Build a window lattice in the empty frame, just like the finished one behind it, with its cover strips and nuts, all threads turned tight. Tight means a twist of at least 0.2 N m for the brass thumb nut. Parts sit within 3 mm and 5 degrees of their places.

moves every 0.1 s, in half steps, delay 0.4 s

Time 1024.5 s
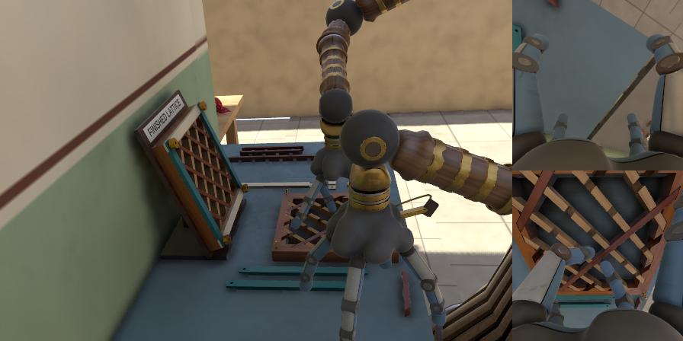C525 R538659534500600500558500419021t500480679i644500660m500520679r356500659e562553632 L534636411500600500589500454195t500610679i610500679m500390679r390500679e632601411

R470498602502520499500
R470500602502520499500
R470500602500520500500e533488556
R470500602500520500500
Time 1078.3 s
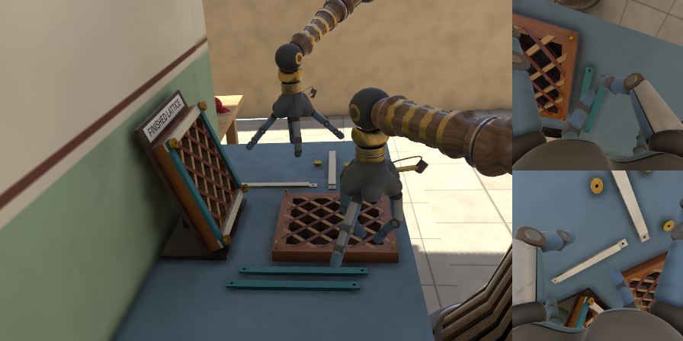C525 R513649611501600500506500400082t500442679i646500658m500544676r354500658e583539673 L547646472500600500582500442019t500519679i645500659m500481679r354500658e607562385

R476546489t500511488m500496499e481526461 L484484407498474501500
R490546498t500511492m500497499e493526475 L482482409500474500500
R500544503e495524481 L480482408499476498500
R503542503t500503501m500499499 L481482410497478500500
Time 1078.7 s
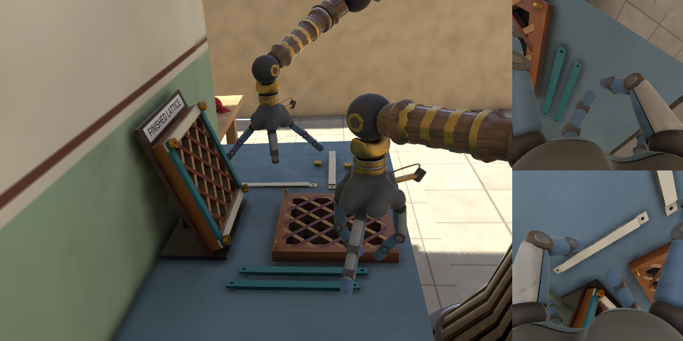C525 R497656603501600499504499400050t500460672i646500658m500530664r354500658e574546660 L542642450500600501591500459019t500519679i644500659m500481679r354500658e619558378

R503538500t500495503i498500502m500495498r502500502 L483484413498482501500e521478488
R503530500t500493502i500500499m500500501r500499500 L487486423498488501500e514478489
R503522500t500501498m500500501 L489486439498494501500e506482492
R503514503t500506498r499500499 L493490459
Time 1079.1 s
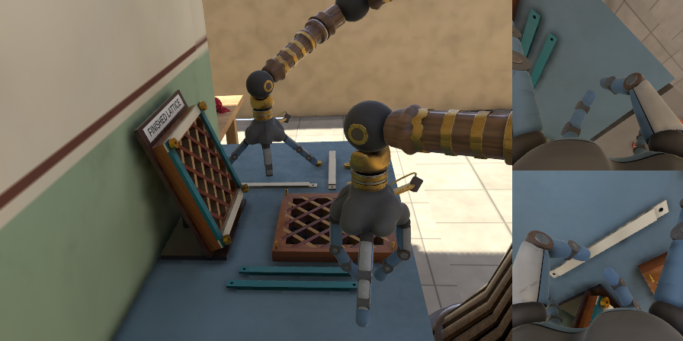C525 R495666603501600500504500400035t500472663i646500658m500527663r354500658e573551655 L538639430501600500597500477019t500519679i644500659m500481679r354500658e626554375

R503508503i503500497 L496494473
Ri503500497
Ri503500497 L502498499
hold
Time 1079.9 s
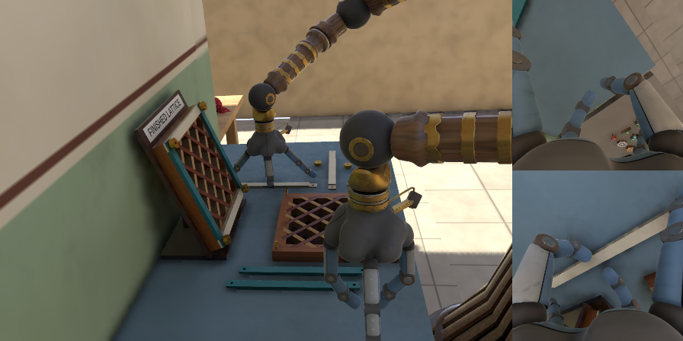C525 R495673602500600500504500400033t500473663i639500664m500526663r355500659e573554653 L534636411500600500599500485019t500519679i644500659m500481679r354500658e630550373

R503498503i505500496 L504496505
Ri505500495
Ri504500496
Ri503500497
R501500502i503500497
R501508502t500505500i504500496m500495500
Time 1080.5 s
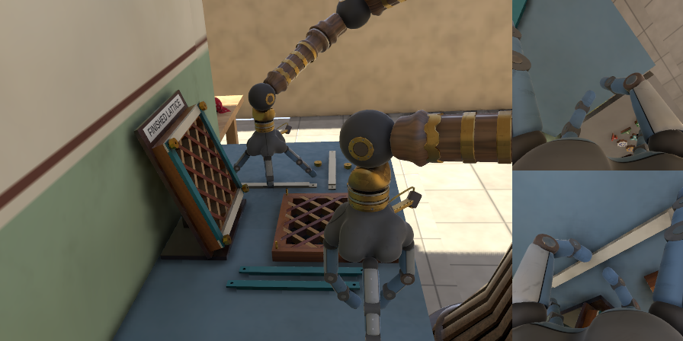C525 R495673603500600500504500400033t500473663i643500661m500526663r355500659e573554653 L534636411500600500599500485019t500519679i644500659m500481679r354500658e630550373

R501520502
R503524500t500505500m500495500
R503518500t500505500m500495500
R503508503t500505500m500495500
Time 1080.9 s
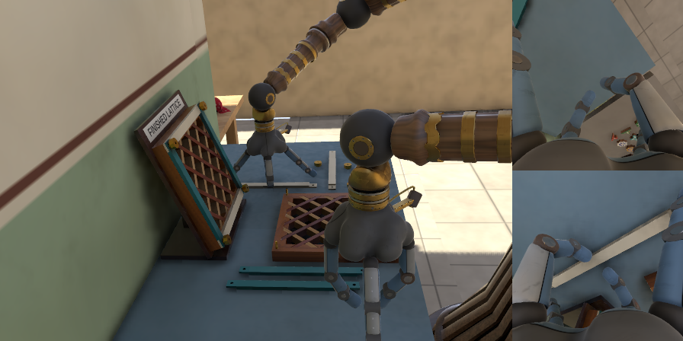C525 R495673603500600500504500400032t500474663i641500662m500526663r355500659e573555652 L534636411500600500599500485019t500519679i644500659m500481679r354500658e630550373

Rt500501499m500498499r499500499
Rt500502497i503500497m500494495r501500501
Rt500505495i499500501m500490492r505500504
Ri495500504r509500507
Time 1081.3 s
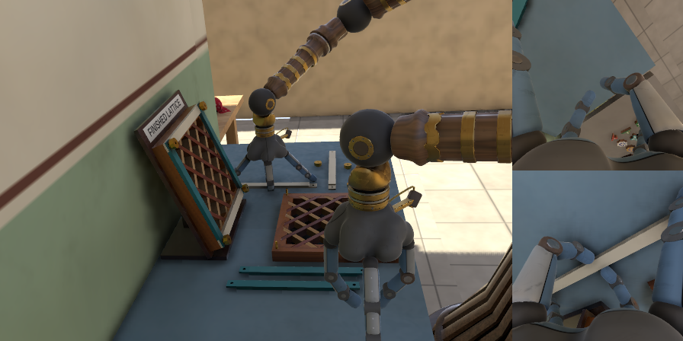C525 R495678603500600500504500400020t500480663i641500662m500520663r355500659e573557651 L534636411500600500599500485019t500519679i644500659m500481679r354500658e630550373

R503500500i493500505r508500507 L501498502
Rt500506497i492500506r508500506
Ri502500498m499494497r498500498
Ri502500498r498500498
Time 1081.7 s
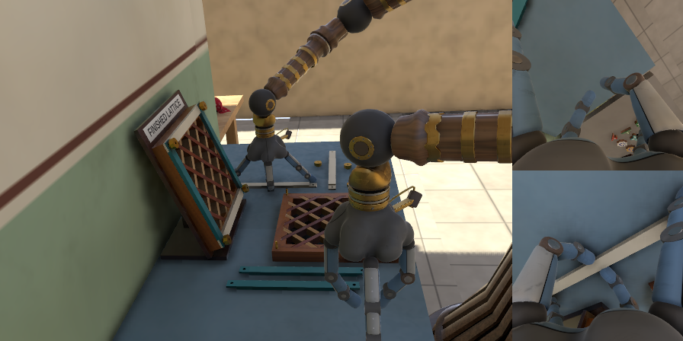C525 R495678603500600500504500400019t500481662i640500663m501519662r359500662e573557651 L534636411500600500599500485019t500519679i644500659m500481679r354500658e630550373

Rr497500498
Ri502501498
Rt500505496i502501498
Rm500496497r498501498
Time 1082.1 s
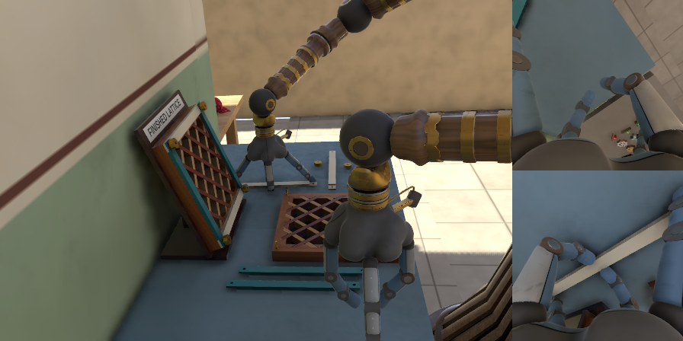C525 R495678603500600500504500400019t500481662i638500664m501520663r363500665e573557651 L534636411500600500599500485019t500519679i644500659m500481679r354500658e629550373

hold
hold
hold
hold
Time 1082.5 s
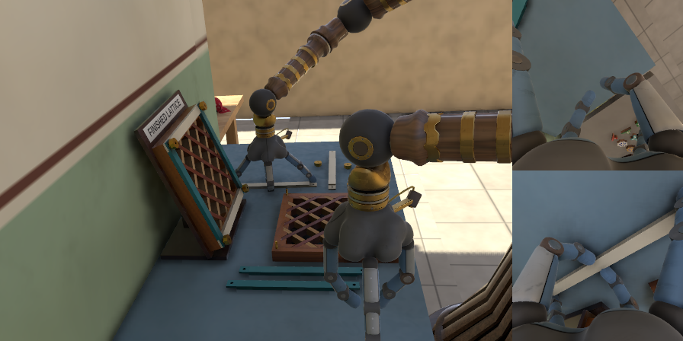C525 R495678603500600500504500400019t500481662i641501662m500520663r361500664e573557651 L534636411500600500599500485019t500519679i644500659m500481679r354500658e629550373

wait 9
R503496500
R503492500
R501486502
R503478503i502499498r497499498
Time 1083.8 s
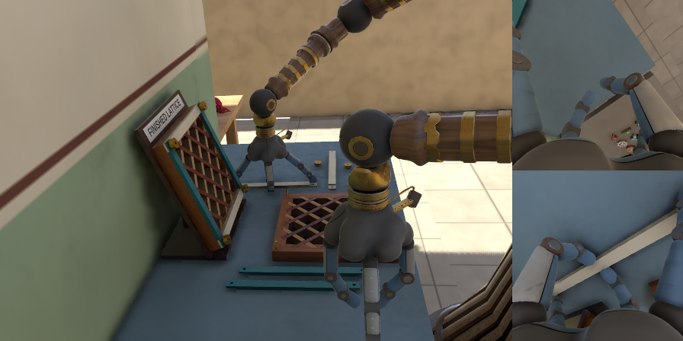C525 R495678603499600500504500400019t500482662i641501661m501520662r362500664e574557651 L534636411500600500599500485019t500519679i644500659m500481679r354500658e629550373

R504462502r497499498
R506448498e495468517
R521432488i502500498r498500498e499460527
R541426474i502500498e504458533
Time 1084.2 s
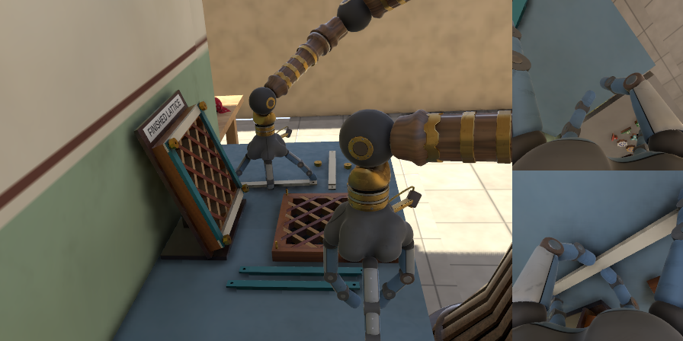C525 R495675603500600500504500400019t500482662i641501661m501521663r363501666e573556652 L534636411500600500599500485019t500519679i644500659m500481679r354500658e629550373

R564444461e511472532
R582468449e510486522
R591488444e509498514
R593496443e506502508
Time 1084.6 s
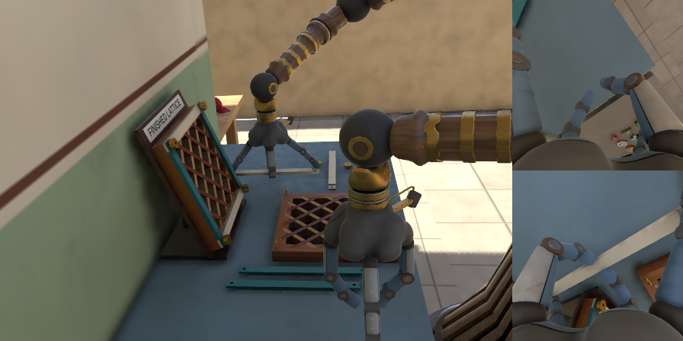C525 R500661600499600500504500400019t500482662i644500659m501521663r363500665e574547659 L534636411500600500599500485019t500519679i644500659m500481679r354500658e629550373

R594500441500494497500
R591500441500486497500
R585500443499468498500
R581500447499450498500e485492484
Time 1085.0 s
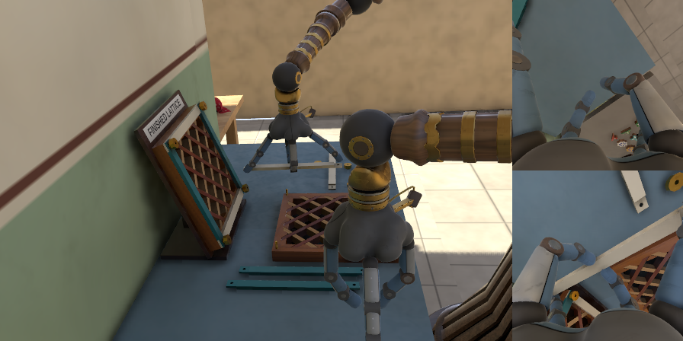C525 R518657587499600500504500400019t500482662i645500658m501521663r364500666e577545664 L534636411500600500599500485019t500519679i644500659m500481679r354500658e629550373

R575500447499440498500e477484478
R572500446499438498500
R570500443499440498500
R567498440500440500500
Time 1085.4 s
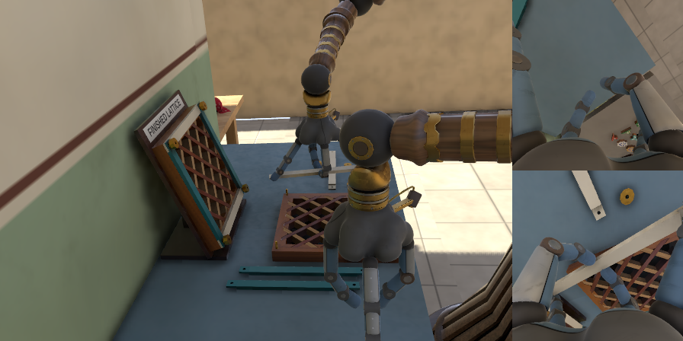C525 R537657574500600500528500404019t500482662i645500658m501521663r364500666e576546662 L534636411500600500599500485019t500519679i644500659m500481679r354500658e629550373

R563498438500440500500
R558498435499440498500e460488435
R551500430499440498500
R545500425500440500500
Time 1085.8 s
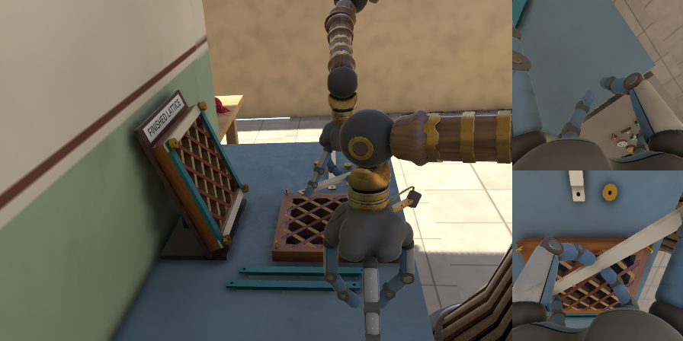C525 R552657561500600500569500428019t500482662i645500658m501521663r364500666e570544655 L534636411500600500599500485019t500519679i644500659m500481679r354500658e629550373

R541500420500442500500
R537504421499446498500
R530514429499460498500
R525522441498476501500
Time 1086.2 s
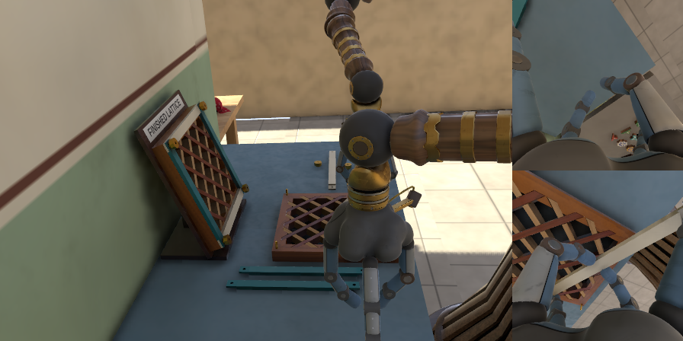C525 R564657545500600500594500467019t500482662i645500658m501521663r364500666e561541639 L534636411500600500599500485019t500519679i644500659m500481679r354500658e629550373

R518524465498490501500e495516455
R507522487
R503514497
hold
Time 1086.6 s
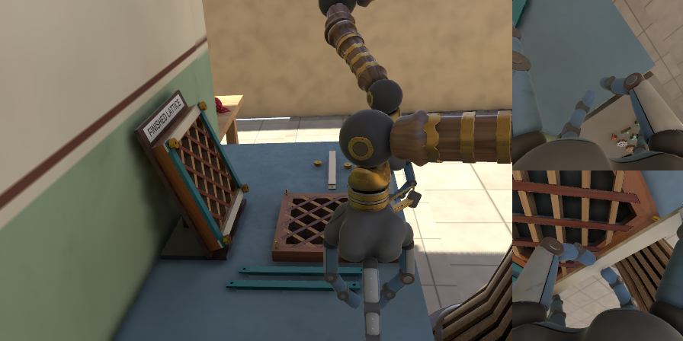C525 R570660529500600500600500498019t500482662i645500658m501521663r364500666e555544621 L534636411500600500599500485019t500519679i644500659m500481679r354500658e629550373

hold
hold
hold
R501498502498498501500
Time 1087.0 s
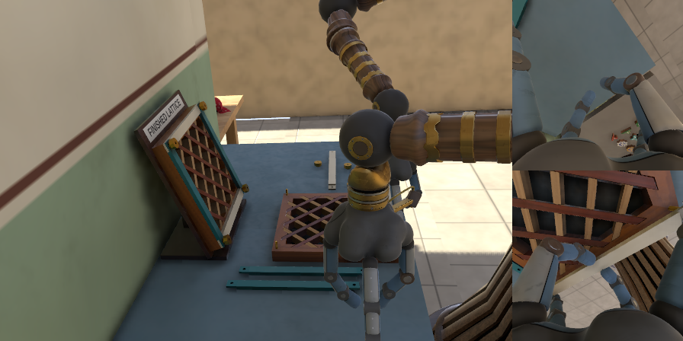C525 R571664527500600500600500499019t500482662i645500658m501521663r364500666e555545618 L534636412500600500599500485019t500519679i644500659m500481679r354500658e629550373

R501498502497496500500
hold
hold
hold
R501500502
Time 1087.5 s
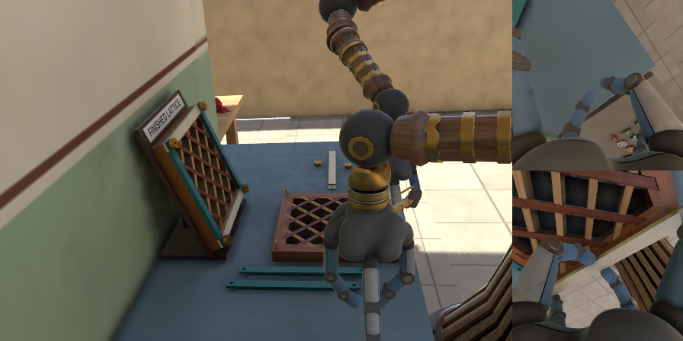C525 R571663527500600499600500501019t500482662i645500658m501521663r364500666e555545619 L534636411500600500599500485019t500519679i644500659m500481679r354500658e629550373

R501504502
R503506500
R503508500
R503510503
R503510503
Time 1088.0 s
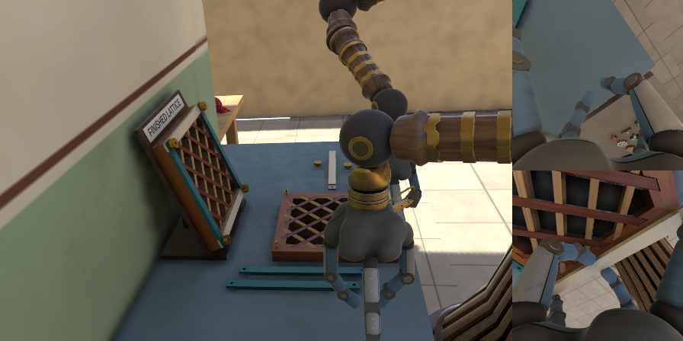C525 R571664527500600499600500501019t500482662i645500658m501521663r364500666e556545619 L534636411500600500599500485019t500519679i644500659m500481679r354500658e629550373

R501510502
R503508500
R506508501
R504510502
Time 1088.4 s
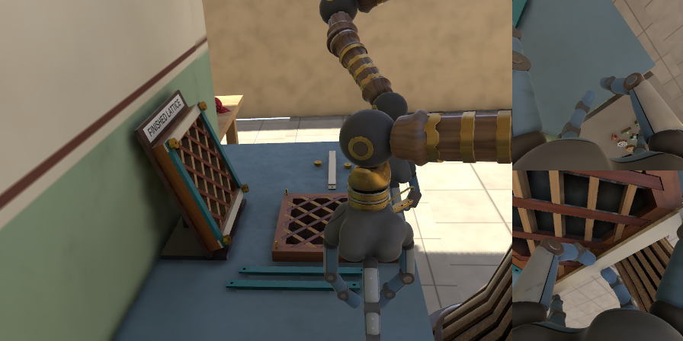C525 R571666527500600499600500501019t500482662i645500658m501521663r364500666e556547619 L534636411500600500599500485019t500519679i644500659m500481679r354500658e629550373

R504510502
R503508500
R503506500
R503504500
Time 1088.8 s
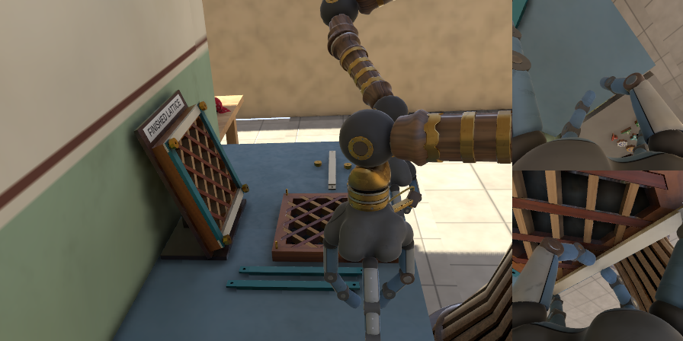C525 R571668527500600499600500501019t500482662i645500658m501521663r364500666e556548618 L534636411500600500599500485019t500519679i644500659m500481679r354500658e629550373

hold
R503500503
hold
hold
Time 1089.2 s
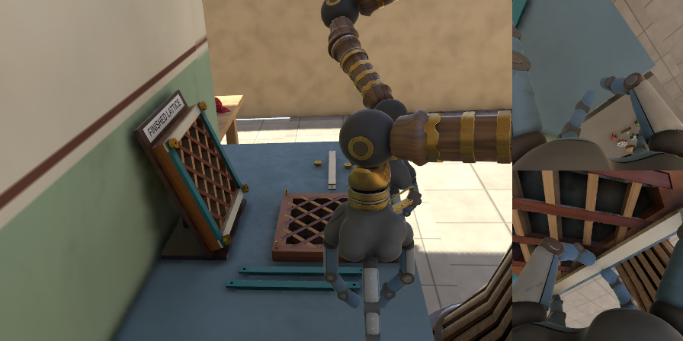C525 R571670527500600499600500501019t500482662i645500658m501521663r364500666e557549618 L534636411500600500599500485019t500519679i644500659m500481679r354500658e629550373

hold
Rt500502498m500497498r499500499
Rt500500499m500499500r499500500
R503498500t500499500m500501500r499500500
Rt500498500m500502500
Rt500498500m500503500
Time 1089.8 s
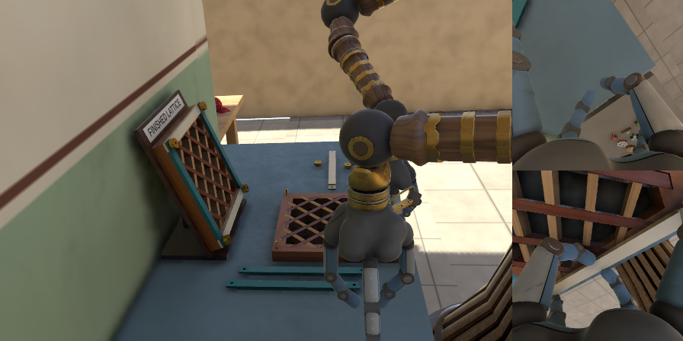C525 R571670527500600499600500501019t500482662i645500658m501521663r364500666e557549618 L534636411500600500599500485019t500519679i644500659m500481679r354500658e629550373

Rt500497500m500503500
Rt500494500m500505500r496500497
Ri501500500r493500494
Rt500496501
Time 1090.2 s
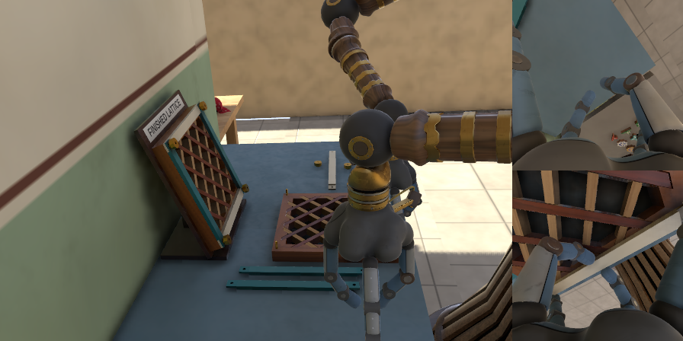C525 R571670527500600499600500501023t500479662i645500658m501522663r363500666e557549618 L534636411500600500599500485019t500519679i644500659m500481679r354500658e629550373

hold
Rr495500496
Rm499500500
Rr495500496
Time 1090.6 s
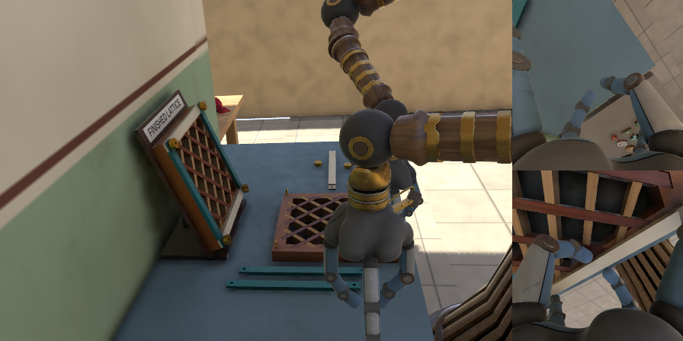C525 R571670527500600499600500501034t500474662i646500657m501527663r361500664e557549618 L534636411500600500599500485019t500519679i644500659m500481679r354500658e629550373

Rr496500496
R501498502
R501494502
R501482504
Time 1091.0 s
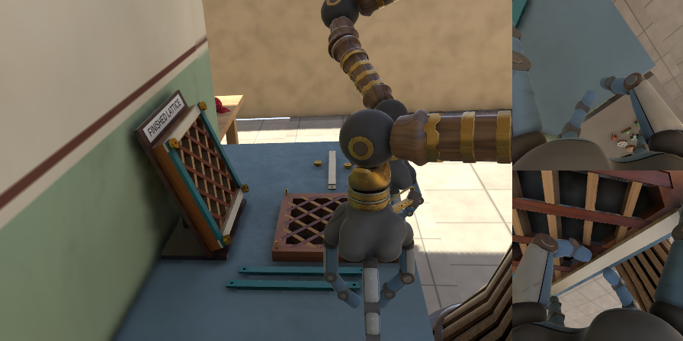C525 R571670527500600499600500501035t500472663i646500658m500527663r358500661e557549618 L534636411500600500599500485019t500519679i644500659m500481679r354500658e629550373

R500466510
R500460531500504500500
R498468564500512500500
R494480588500528500500e518478586
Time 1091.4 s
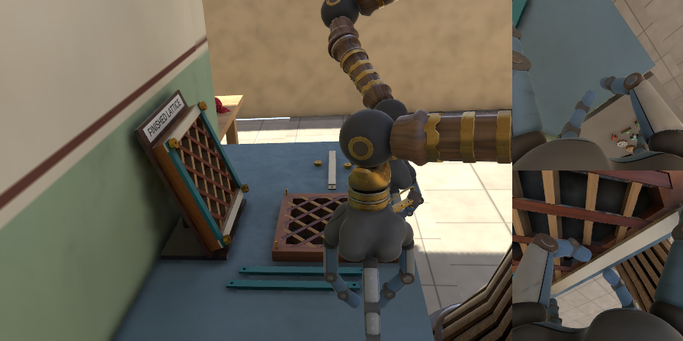C525 R571669527500600499600500501035t500472663i646500658m500527663r355500658e556548618 L534636411500600500599500485019t500519679i644500659m500481679r354500658e629550373

R493490596500544500500
R493496596500552500500
R492500594502556499500
R492500592502558499500
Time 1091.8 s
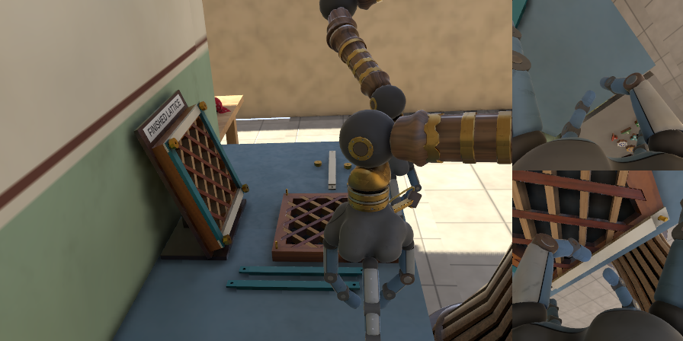C525 R570662537500600499600500493035t500472663i646500658m500527663r355500658e558543632 L534636411500600500599500485019t500519679i644500659m500481679r354500658e629550373

R492500592503558500500
R493500593503558500500
R493500593500558500500
R493500593500556500500
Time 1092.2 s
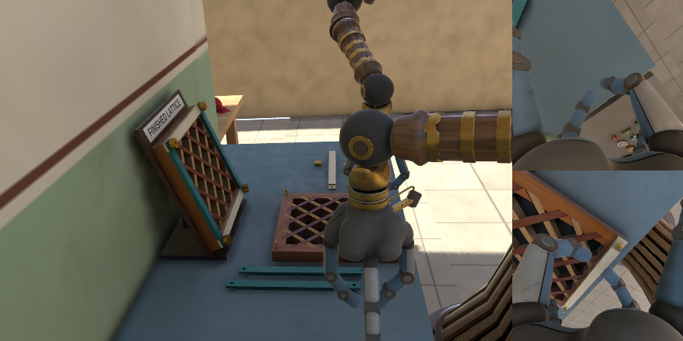C525 R568661558500600499589500454035t500472663i646500658m500527663r355500658e570544654 L534636411500600500599500485019t500519679i644500659m500481679r354500658e629550373

R493502593502556499500e570498570
R493502593502558499500e570496564
R490500593502558499500
R492500592500556500500
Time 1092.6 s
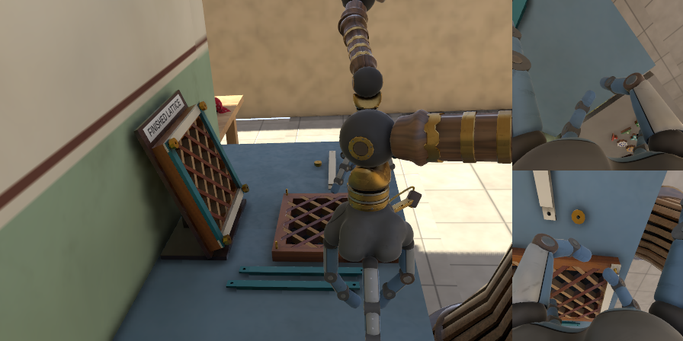C525 R566661578499600499559500420035t500472663i646500658m500527663r355500658e586546673 L534636411500600500599500485019t500519679i644500659m500481679r354500658e629550373

R493500593501556502500
R493504593503554500500
R492514592502550499500
R492528579500540500500
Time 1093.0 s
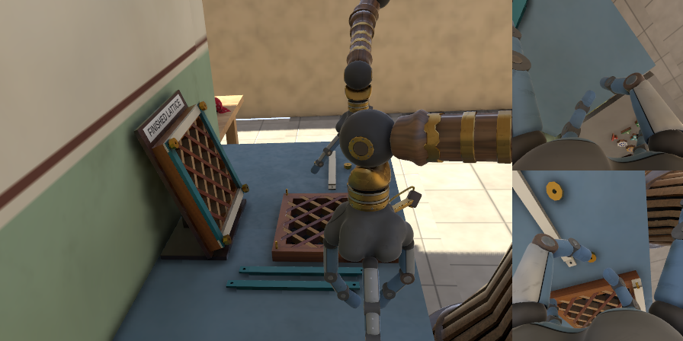C525 R564661599500600499519499402035t500472663i646500658m500527663r355500658e603546687 L534636411500600500599500485019t500519679i644500659m500481679r354500658e629550373

R494542556500524500500
R498546532501510502500
R501536514
R503522503
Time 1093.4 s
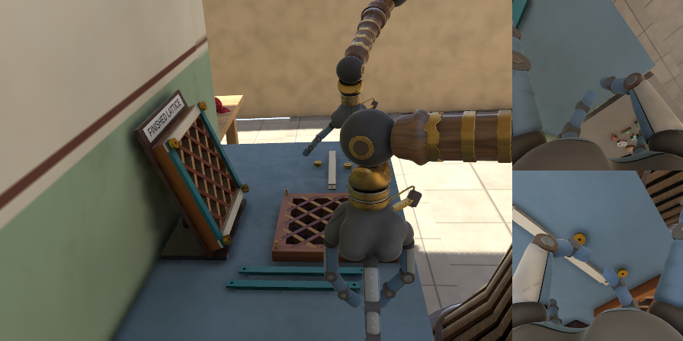C525 R562663619500600500478500402035t500472663i646500658m500527663r355500658e619548695 L534636412500600500599500485019t500519679i644500659m500481679r354500658e629550373

R503508500
R503500500500500500500
hold
hold
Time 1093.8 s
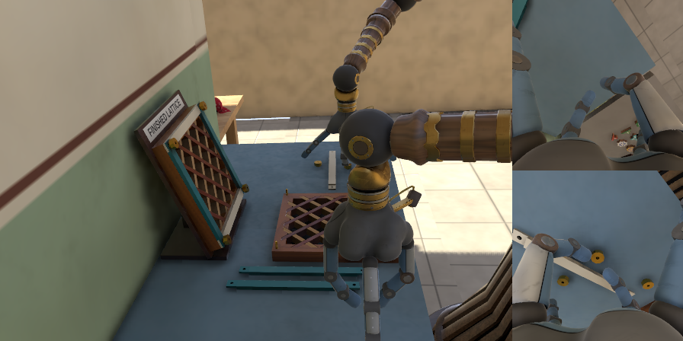C525 R561672625500600500471500404035t500472663i646500658m500527663r355500658e622552694 L534636412500600500599500485019t500519679i644500659m500481679r354500658e629550373

R500514500t500505500m500495500
R500528500
R503524500t500505500m500495500
R503512503t500505500m500495500
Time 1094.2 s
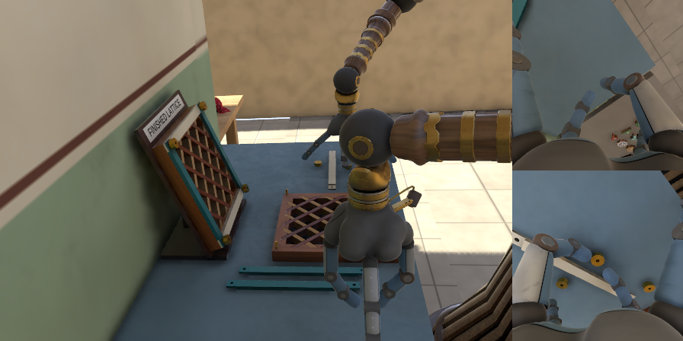C525 R562673625500600500471500404035t500472663i646500658m500527663r355500658e622552694 L534636412500600500599500485019t500519679i644500659m500481679r354500658e629550373

R503504500t500505500m500495500
Rt500501499m500499499
Rt500502498i498500502m500496497r501500501
Rt500504496i492500506m500493495r506500505
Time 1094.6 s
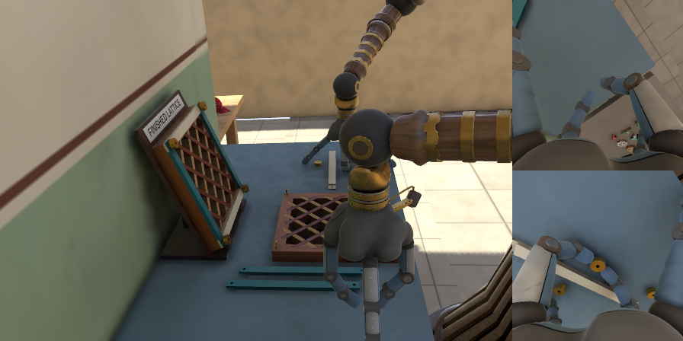C525 R561677625500600500471500404024t500479663i646500658m500522663r355500658e621555693 L534636412500600500599500485019t500519679i644500659m500481679r354500658e629550373

Rt500505496m500492494r508500506
Ri492500506m500492495r508500506
Rt500505497i502500498r498500498
Ri502500498r498500498
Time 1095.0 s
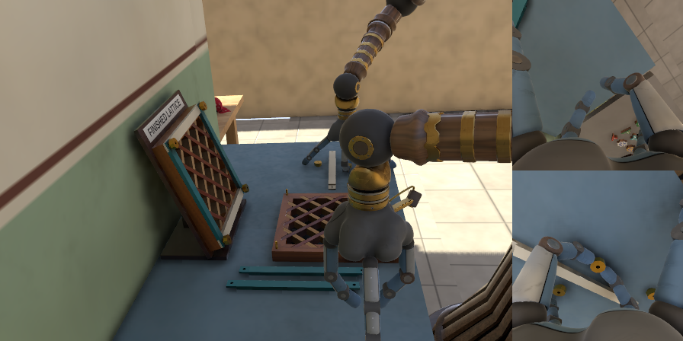C525 R561677625500600500471500404022t500480663i643500660m500521663r356500659e621555693 L534636412500600500599500485019t500519679i644500659m500481679r354500658e629550373

Ri502500498
Ri502500498r498500498
hold
hold
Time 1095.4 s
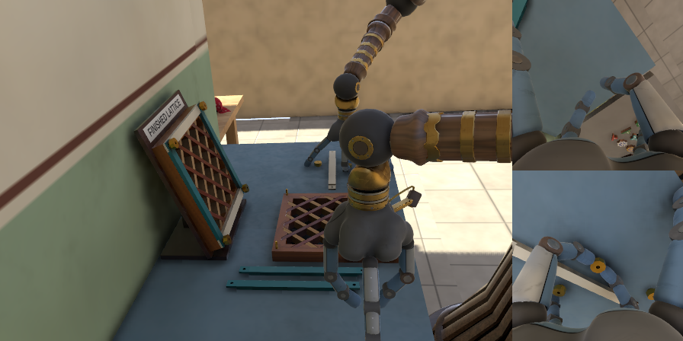C525 R562677625500600500471500404021t500480662i639500663m500520662r360500662e621555693 L534636412500600500599500485019t500519679i644500659m500481679r354500658e629550373

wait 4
R501498494
R500498487
R500500477
R498500468
R498500466e477508485
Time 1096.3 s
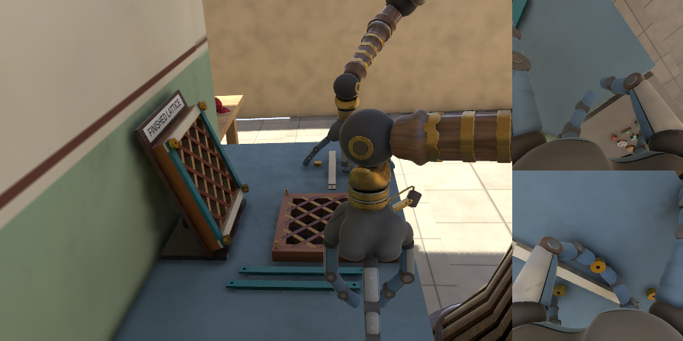C525 R561677625500600500471500404021t500480662i641500661m500520662r358500660e621555692 L534636412500600500599500485019t500519679i644500659m500481679r354500658e629550373

R498498468
R498498478
R499500486
hold
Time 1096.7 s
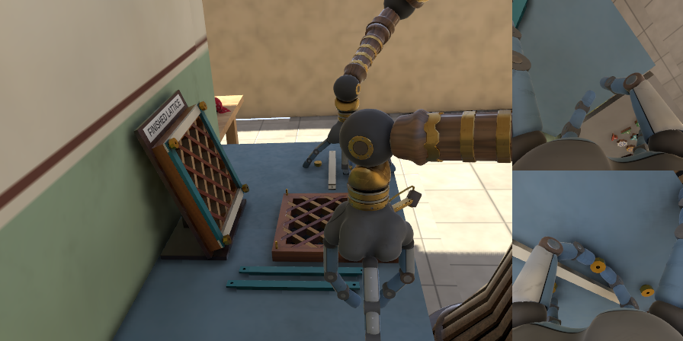C525 R561677618500600500471500404021t500480662i641500661m500520662r358500660e618557690 L534636412500600500599500485019t500519679i644500659m500481679r354500658e629550373

R502500499
hold
hold
Rt500502499i501500499m500496498
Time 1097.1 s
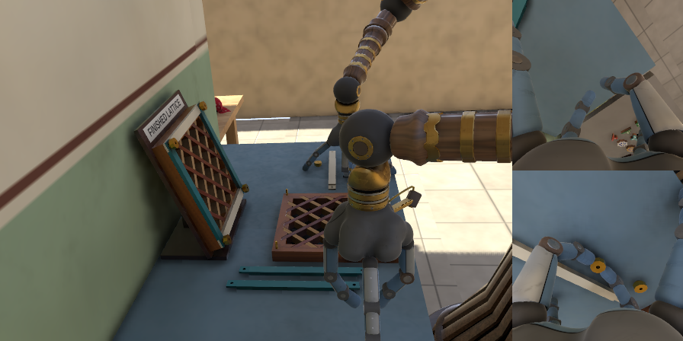C525 R560677615500600500471500404021t500480662i641500661m500520662r358500660e616558688 L534636412500600500599500485019t500519679i644500659m500481679r354500658e629549373

Rt500499500i500499500m500499500
Ri500500501m500501500
Rt500499500i499500500m500502500
Rt500498499m500502499
Rt500497499m500503499
Rt500497500i501500500m500503500
Rt500497500i502500499r499500499
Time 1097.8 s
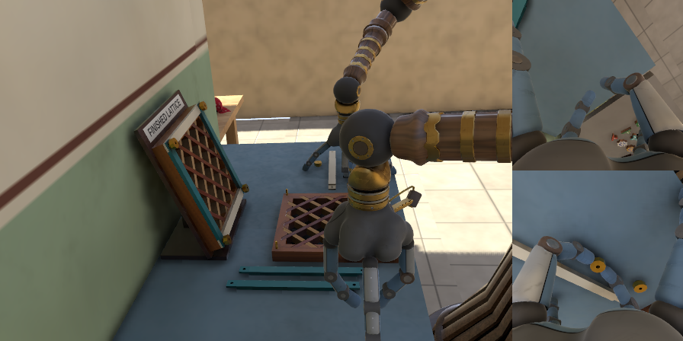C525 R560677615500600500471500404023t500479663i642499661m500522663r358500660e616558688 L534636412500600500599500485019t500519679i644500659m500481679r354500658e629549373

Rt500498501i501500500r497500499
Ri502500499r498500499
Rm500501501r499500499
Ri503500498r500499500
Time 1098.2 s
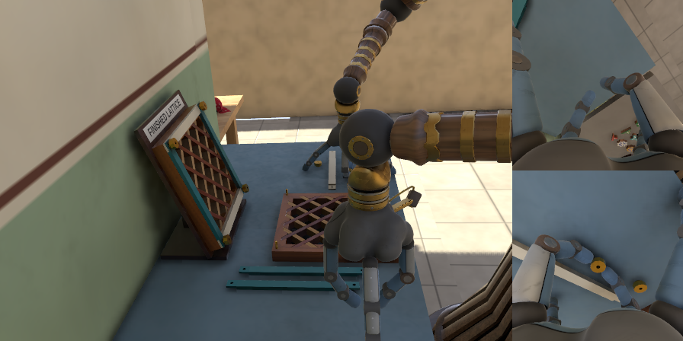C525 R560677615500600500471500404030t500475662i641500660m500525662r358500660e616558688 L534636412500600500599500485019t500519679i644500659m500481679r354500658e629549373

R503496500r497500498
R503492500
R501482502r497500497
R500468503r498500498
